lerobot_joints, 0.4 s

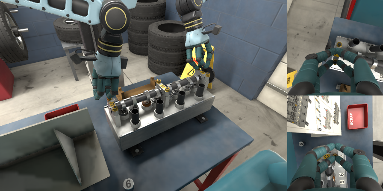R joints 97 28 -112 104 -92 86 79, 425 -133 196, -1 -29 -96, -100 6 -1, 0, tips 19 -7 129, 19 6 128, -19 7 129, -19 -7 129. L joints 78 70 -100 134 -137 75 -3, 436 252 194, 46 12 -88, 25 -97 0, 0, tips 19 7 128, 19 -4 127, -19 -12 131, -19 12 130. Torso joints 803. Base. Camera 800 -191 509, -66 35 -66, 47 89 0
{"right_j1.pos": 96.6, "right_j2.pos": 27.7, "right_j3.pos": -112.0, "right_j4.pos": 104.0, "right_j5.pos": -92.4, "right_j6.pos": 86.5, "right_j7.pos": 79.4, "right_grip.pos": 0, "right_thumb_x.pos": 18.6, "right_thumb_y.pos": -7.4, "right_thumb_z.pos": 129.0, "right_index_x.pos": 18.6, "right_index_y.pos": 6.3, "right_index_z.pos": 128.5, "right_middle_x.pos": -18.6, "right_middle_y.pos": 6.6, "right_middle_z.pos": 128.6, "right_ring_x.pos": -18.6, "right_ring_y.pos": -6.7, "right_ring_z.pos": 128.7, "left_j1.pos": 78.2, "left_j2.pos": 69.7, "left_j3.pos": -100.0, "left_j4.pos": 133.5, "left_j5.pos": -137.0, "left_j6.pos": 75.0, "left_j7.pos": -2.7, "left_grip.pos": 0, "left_thumb_x.pos": 18.6, "left_thumb_y.pos": 7.4, "left_thumb_z.pos": 128.2, "left_index_x.pos": 18.6, "left_index_y.pos": -3.6, "left_index_z.pos": 126.9, "left_middle_x.pos": -18.6, "left_middle_y.pos": -11.8, "left_middle_z.pos": 130.7, "left_ring_x.pos": -18.6, "left_ring_y.pos": 11.6, "left_ring_z.pos": 130.0, "t1.pos": 802.5, "forward.pos": 0.0, "left.pos": 0.0, "turn_left.pos": 0.0}

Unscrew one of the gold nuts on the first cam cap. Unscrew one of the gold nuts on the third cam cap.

{"right_j1.pos": 100.2, "right_j2.pos": 33.3, "right_j3.pos": -116.7, "right_j4.pos": 115.7, "right_j5.pos": -107.3, "right_j6.pos": 74.5, "right_j7.pos": 27.3, "right_grip.pos": 0, "right_thumb_x.pos": 18.6, "right_thumb_y.pos": 1.7, "right_thumb_z.pos": 124.6, "right_index_x.pos": 18.6, "right_index_y.pos": -7.2, "right_index_z.pos": 121.0, "right_middle_x.pos": -18.6, "right_middle_y.pos": -7.8, "right_middle_z.pos": 121.4, "right_ring_x.pos": -18.6, "right_ring_y.pos": 8.4, "right_ring_z.pos": 121.3, "left_j1.pos": 74.3, "left_j2.pos": 48.5, "left_j3.pos": -92.4, "left_j4.pos": 116.5, "left_j5.pos": -123.5, "left_j6.pos": 106.9, "left_j7.pos": 53.3, "left_grip.pos": 5, "left_thumb_x.pos": 18.6, "left_thumb_y.pos": 12.4, "left_thumb_z.pos": 130.2, "left_index_x.pos": 18.6, "left_index_y.pos": -9.6, "left_index_z.pos": 129.9, "left_middle_x.pos": -18.6, "left_middle_y.pos": -7.8, "left_middle_z.pos": 129.7, "left_ring_x.pos": -18.6, "left_ring_y.pos": 9.6, "left_ring_z.pos": 130.0, "t1.pos": 803.4, "forward.pos": -0.2, "left.pos": 0.0, "turn_left.pos": 0.0}
